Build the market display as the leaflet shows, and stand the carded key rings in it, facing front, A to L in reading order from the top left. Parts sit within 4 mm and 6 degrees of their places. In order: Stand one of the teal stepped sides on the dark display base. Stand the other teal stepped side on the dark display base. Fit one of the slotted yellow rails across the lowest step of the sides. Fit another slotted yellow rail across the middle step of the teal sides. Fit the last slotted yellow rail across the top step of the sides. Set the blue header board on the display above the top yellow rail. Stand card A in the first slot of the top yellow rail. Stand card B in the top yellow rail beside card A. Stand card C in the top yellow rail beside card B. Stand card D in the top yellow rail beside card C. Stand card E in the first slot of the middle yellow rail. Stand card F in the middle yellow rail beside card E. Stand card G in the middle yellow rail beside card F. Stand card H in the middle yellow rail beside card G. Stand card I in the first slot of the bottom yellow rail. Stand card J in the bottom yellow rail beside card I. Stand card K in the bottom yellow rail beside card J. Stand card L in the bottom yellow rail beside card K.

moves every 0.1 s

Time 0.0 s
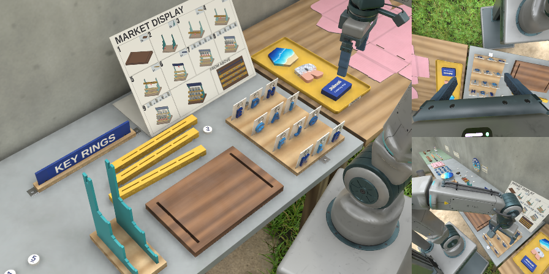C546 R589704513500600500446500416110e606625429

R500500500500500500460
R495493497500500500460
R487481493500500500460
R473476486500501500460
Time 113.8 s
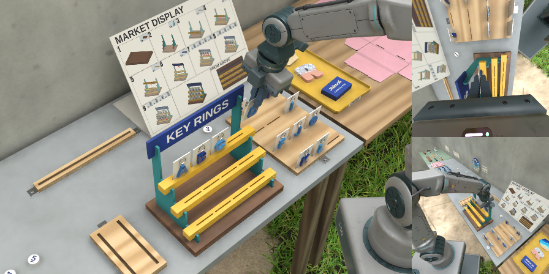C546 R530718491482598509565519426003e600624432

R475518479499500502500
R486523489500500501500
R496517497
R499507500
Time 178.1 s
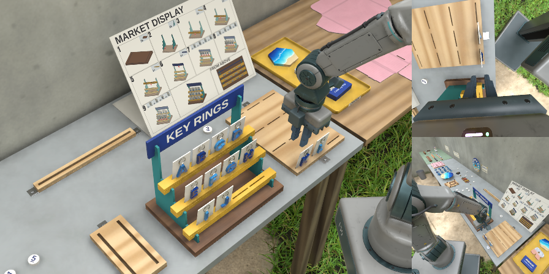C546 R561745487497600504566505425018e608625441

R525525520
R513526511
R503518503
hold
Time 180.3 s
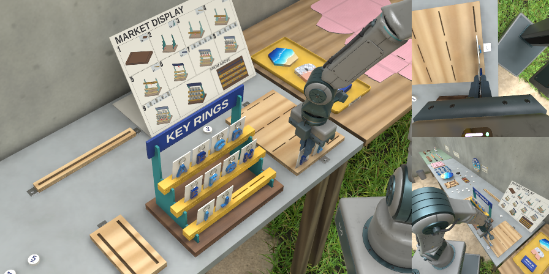C546 R566760492498600505566505425003e611631460

R500486499
R497479497500500501500
R491471493
R481470483501500502500
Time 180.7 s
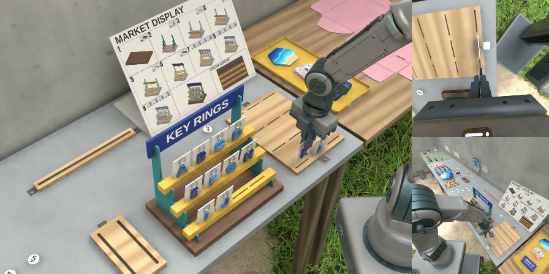C546 R565752490497600505566506425003e612628451

R470474475501499504500
R462481469501499505500
R459487466501500505500
R458490465501500506500
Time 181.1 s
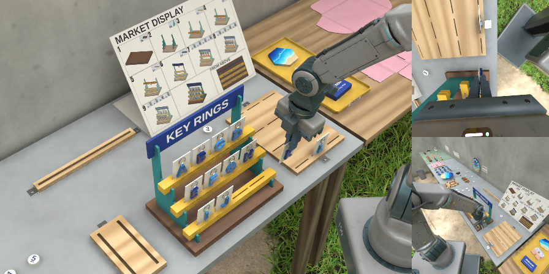C546 R551744479491599507566511425003e605624436

R458491465501500506500
R458491465500500506500
R458493466500499506500
R462500470500499505500e499503528
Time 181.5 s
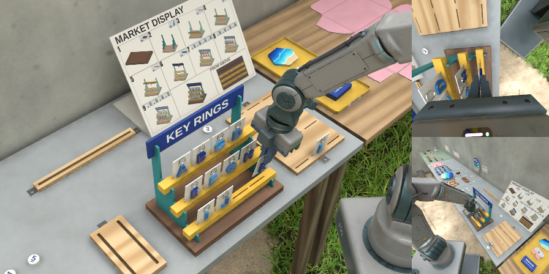C546 R534740465484598508565517426003e602624431

R468510474501500504500e493506540
R478519483
R488522491500500502500
R496515496
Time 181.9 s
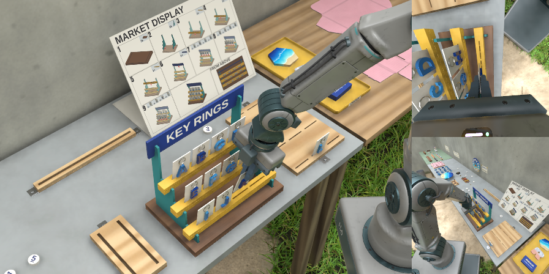C546 R524746458480598509564520426003e597626444

hold
hold
hold
hold
R500501500
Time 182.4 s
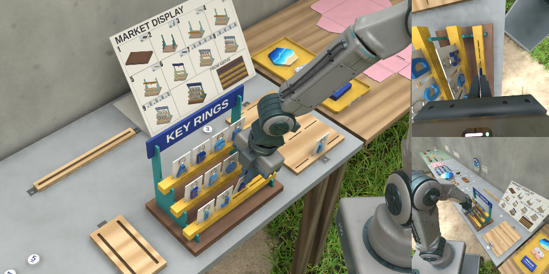C546 R524748458479597509564521426003e596627445

R500504500
R500506500
R501506500
R503503498500500499500
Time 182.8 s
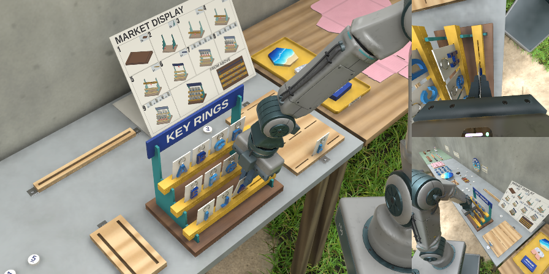C546 R524749458479597509564521426003e595627447

R503501498
R501501500498500498500
R499501503496500496500
R499501504494500495500
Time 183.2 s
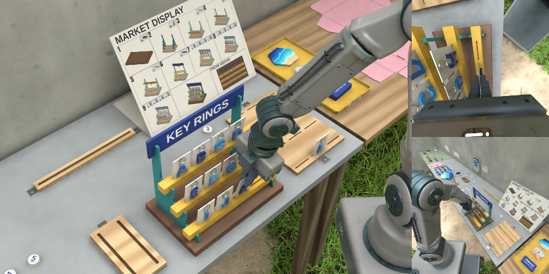C546 R525750457481598508565519426003e595628449

R499501505494500495500
R499501504496500495500
R498502502499500494500
R496502501502501493500
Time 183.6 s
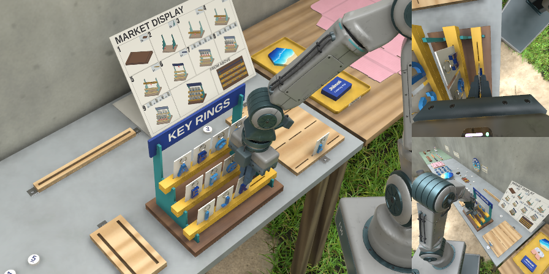C546 R524750459489599501566508425003e593631456

R496502500502501493500
R496503500502500495500
R496504499502500497500
R498503499
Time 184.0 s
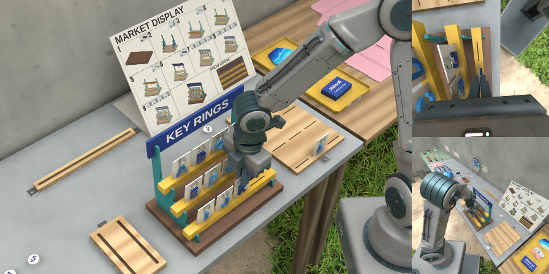C546 R523751459497600504566505425003e588632458

R499502499
R500501500
R500501500500500500500
hold
hold
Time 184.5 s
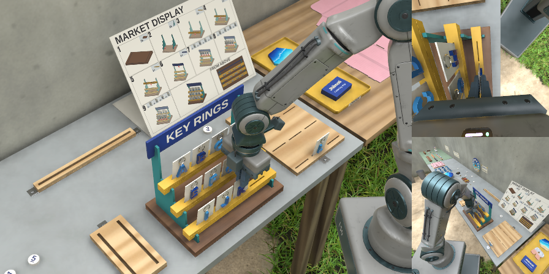C546 R522752459498600505566505425003e587633458

hold
hold
R500501501500500500515
hold
hold
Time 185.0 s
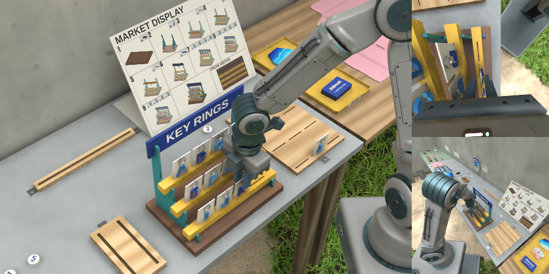C546 R522752459498600505566505425018e587633458

hold
R500496499
R501481499
R505469500
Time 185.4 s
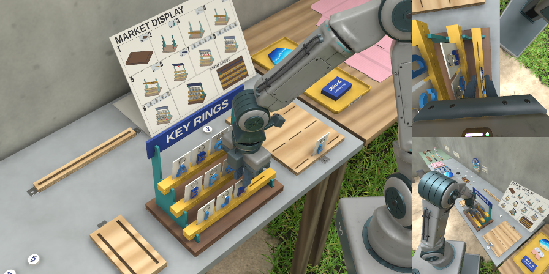C546 R522748459498600505566505425018e589632456

R515473509
R526488520
R535498530
R541500533e524494486
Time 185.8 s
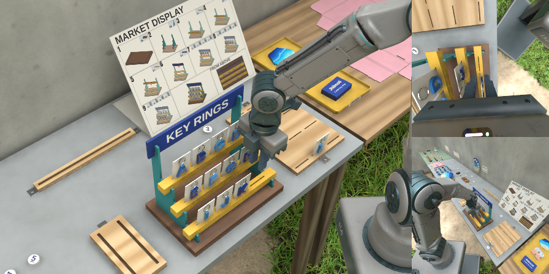C546 R532743465498600504566505425018e598627448

R542499534
R543500534
R542500534
R542500534
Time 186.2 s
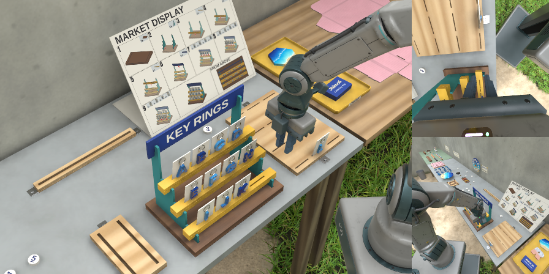C546 R551743480497600504566505425018e606625442

R542500535
R542501535501500500500
R542502534
R541506533e519504514
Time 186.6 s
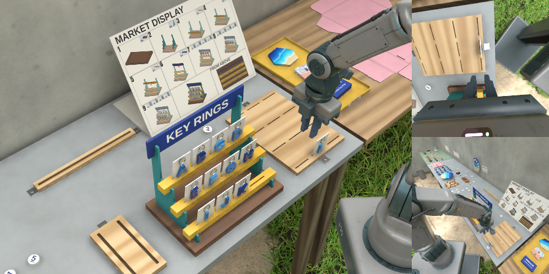C546 R568743493497600504566505425018e610625441

R536513529e523507526
R529521524e522510531
R518525514
R509523507
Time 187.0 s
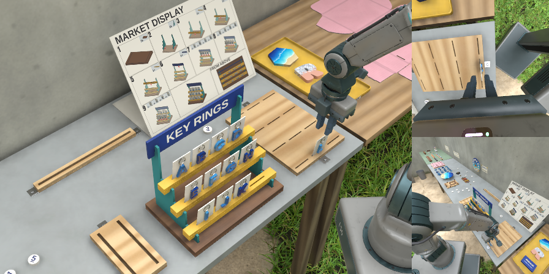C546 R578752502497600504566505425018e619629452

R503514502
hold
hold
hold
